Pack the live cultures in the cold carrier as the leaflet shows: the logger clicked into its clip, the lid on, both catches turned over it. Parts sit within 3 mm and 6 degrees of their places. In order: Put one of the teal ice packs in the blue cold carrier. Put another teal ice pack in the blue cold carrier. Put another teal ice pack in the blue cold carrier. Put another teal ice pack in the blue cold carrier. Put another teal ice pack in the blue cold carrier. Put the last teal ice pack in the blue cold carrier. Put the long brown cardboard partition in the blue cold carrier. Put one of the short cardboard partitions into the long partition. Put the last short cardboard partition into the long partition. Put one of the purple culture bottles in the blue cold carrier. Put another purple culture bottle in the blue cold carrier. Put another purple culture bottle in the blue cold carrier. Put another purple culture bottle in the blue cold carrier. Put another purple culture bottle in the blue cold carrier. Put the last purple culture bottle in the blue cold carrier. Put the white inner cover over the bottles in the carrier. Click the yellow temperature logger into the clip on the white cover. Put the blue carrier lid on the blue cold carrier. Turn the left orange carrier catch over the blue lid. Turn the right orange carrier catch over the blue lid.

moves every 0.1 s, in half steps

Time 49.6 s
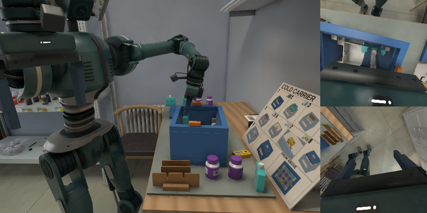C518 R458526327500600499452499412110e385482315 L527572447475597506520500598015e529501516

hold
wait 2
L497500500500498503500
L493500501
L488502502501498504500
L491504502
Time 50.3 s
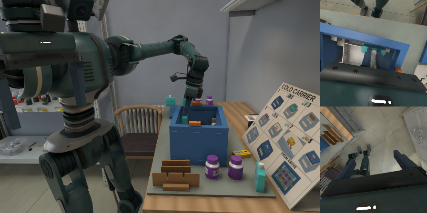C518 R458526327500600499452499412110e385482315 L526573447474596505519500598015e529502516

L496508501
L498512501
L500512500
L500512500
L500510500
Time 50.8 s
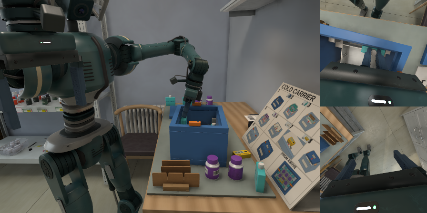C518 R458526327500600499452499412110e385482315 L525575447472596506519500598015e529503516

L500510500
L500512500
L500512500e502498493
L500512500
L500510500
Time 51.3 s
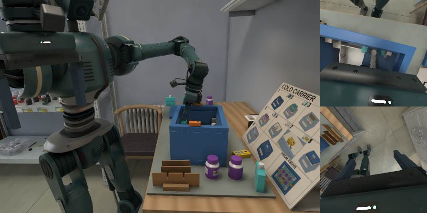C518 R458526327500600499452499412110e385482315 L525579447472596506519500598015e530503515

L500510500
L500510500
L500512500
L500512500
L500512500
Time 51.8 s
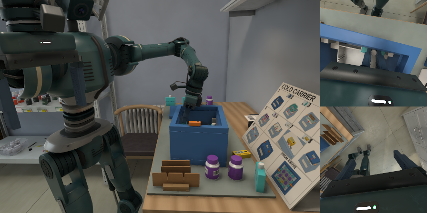C518 R458526327500600499452499412110e385482315 L525582447472596506519500598015e530505514

L500510500
L500510500
L500512500
L500512500
L500508500
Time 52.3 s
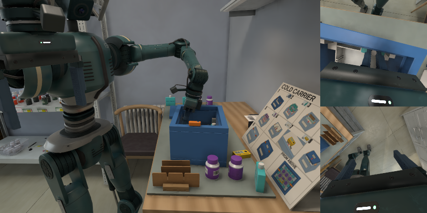C518 R458526327500600499452499412110e385482315 L525585447472596506519500598015e530506514

hold
hold
L500500500500500500510
L500500500500500500508
hold
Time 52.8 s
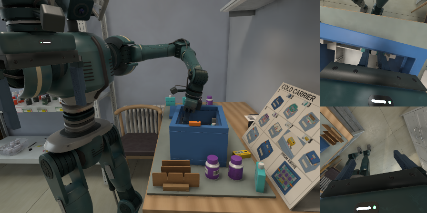C518 R458526327500600499452499412110e385482315 L525585447472596505519500598024e530506514

hold
L500498500
L500484500
L500464500
L500438500
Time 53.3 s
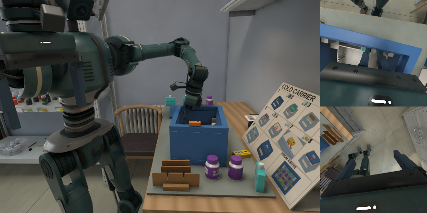C518 R458526327500600499452499412110e385482315 L525580447473596506519500598023e530505515

L500418497
L507412489499500498500
L515418477497502497511e500464487
L532438454499502493500e510464461
L547462431499504486500e518474436
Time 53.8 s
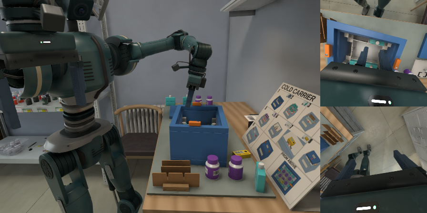C518 R458526327500600499452499412110e385481315 L530561440477597505520500598034e530496513

L562488411496506480500e521484418
L573506399494508474500e519492410
L579516394492508471500e514494406
L578518393490508469500e508500406
L579516392491508466500
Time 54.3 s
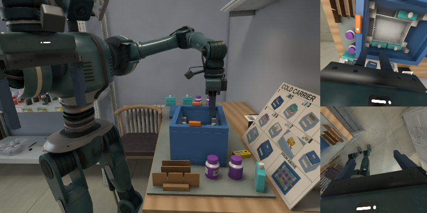C518 R458526327500600499452499412110e385482315 L550562413501600499527500596034e534494488

L579516392489508465500
L578516393489508468500
L578516393489508468500
L576524397489508470500
L571536404490506475500
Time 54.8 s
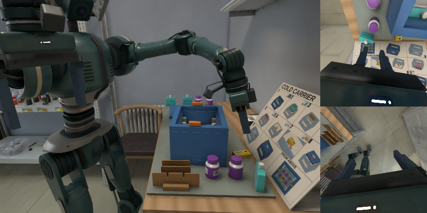C518 R458526327500600499452499412110e385482315 L570567385527596490534500594034e532499463

L556552423493504482500
L538562448496502488500
L523556474497502493500
L511540491
L504524499
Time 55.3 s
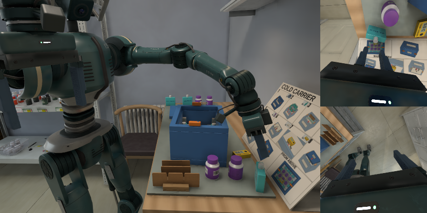C518 R458526327500600499452499412110e385482315 L577579375534593486535501594034e526511448

L500512500
L500506500
hold
hold
hold
L498510501502502499500
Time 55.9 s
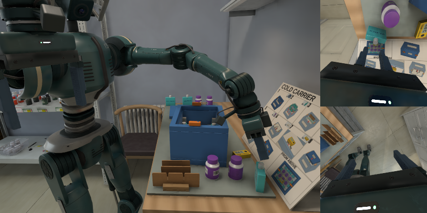C518 R458526327500600499452499412110e385482315 L577581375534593486536501593034e526512448

L497522503
L495536504500504500500
L497544505500504500500
L498540504
L500528500502502499466
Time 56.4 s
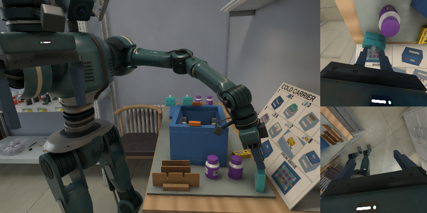C518 R458526327500600499452499412110e385482315 L576590376534593486538500592034e526517448

L500514500
L501504502499500498500
hold
hold
L500500500
L500498500
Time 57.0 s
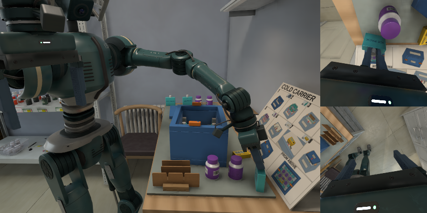C518 R458526327500600499452499412110e385482315 L576592376535593486538500592015e526518448

L500484500
L499464498
L499432498
L498406501
L497388505501502502500
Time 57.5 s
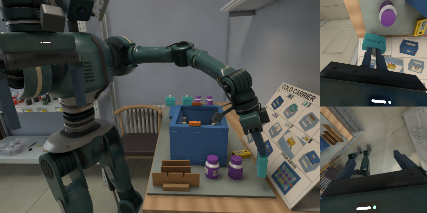C518 R458526327500600499452499412110e385482315 L576575376535592486538500592015e528510451

L488386510501508502500
L470394527500524500500e518424563
L451408545500542500500
L437430562500558500500
L428450567501572502500
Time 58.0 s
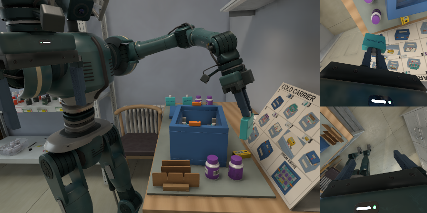C518 R458526327500600499452500412110e385482315 L565551387529592475568499574015e532492470

L427462565501578502500
L428466564501580502500
L428468564501580502500
L427470565501578502500
L428480567500572500500
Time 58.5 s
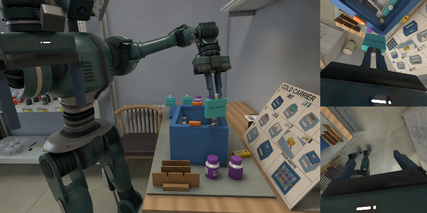C518 R458526327500600500452500412110e385482315 L547543403507593463598499518015e533492497

L431494564498564501500
L445522553501548502500
L462552536501530502500e495524532
L481578518501514502500e500526516
L495592507e504532505
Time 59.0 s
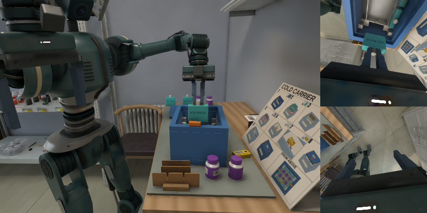C518 R458526327500600499452499412110e385482315 L535554414493593463598500480015e531498509

L500594503e504534499
L501584502500500500500
L500562500
L500538500
L500522500
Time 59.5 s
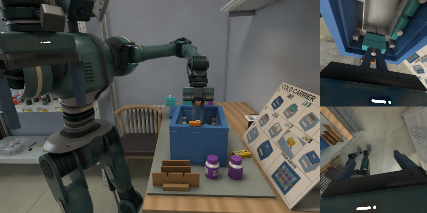C518 R458526327500600499452499412110e385482316 L535571415493593463598500480015e532505508

L500512500
L500506500
hold
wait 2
L499500498500502500500
L499502493500504500500
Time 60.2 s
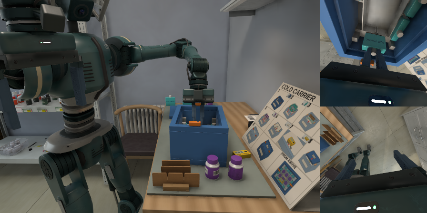C518 R458526327500600499452499412110e385482316 L535572414493593463598500480015e532506508

L500504490500504500500
L498506491499504498500
L500508497
L500510500
L500512500
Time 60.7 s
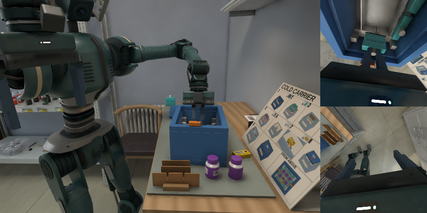C518 R458526327500600499452499412110e385482316 L535574413492593463597499477015e533507506

L500512500
L500510500
L500510500
L500512500
L500512500
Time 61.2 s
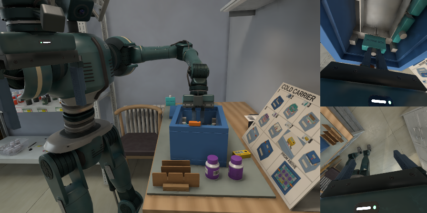C518 R458526327500600499452499412110e385482316 L534577413492593463597499477015e533509506

L500510500
L500510500
L500512500
L500512500
L500512500
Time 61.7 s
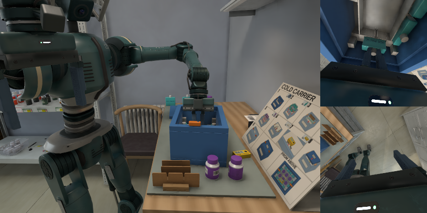C518 R458526327500600499452499412110e385482316 L535580413492593463597499477015e533510506

L500510500
L500510500
L500512500
L500512500
L500512500
